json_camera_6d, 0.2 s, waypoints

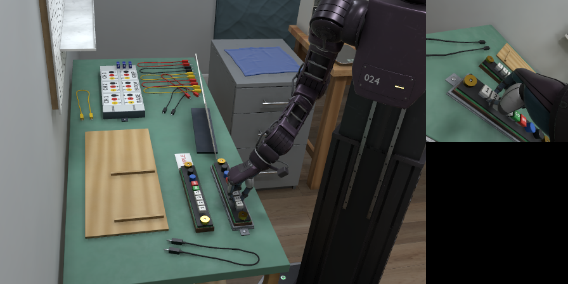R 69 157 1333, -8 84 54, -97 5 -23, 4, tips 12 28 103, 13 52 105, 6 38 52, -8 36 47, -18 35 43. Base. Camera 896, 7 -84 -54
{"arm": {"position": [0.069, 0.157, 1.333], "rotation": [0.217, 0.541, -0.812, -0.973, 0.052, -0.225], "gripper": 0.004, "thumb": [0.012, 0.028, 0.103], "index": [0.013, 0.052, 0.105], "middle": [0.006, 0.038, 0.052], "ring": [-0.008, 0.036, 0.047], "little": [-0.018, 0.035, 0.043]}, "base": [0.000, 0.000, 0.000]}

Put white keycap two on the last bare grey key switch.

{"arm": {"position": [0.068, 0.162, 1.336], "rotation": [0.210, 0.543, -0.813, -0.975, 0.052, -0.217], "gripper": 0.000, "thumb": [0.016, 0.056, 0.090], "index": [0.019, 0.024, 0.090], "middle": [0.006, 0.038, 0.053], "ring": [-0.008, 0.036, 0.046], "little": [-0.018, 0.033, 0.044]}, "base": [0.000, 0.000, 0.001]}
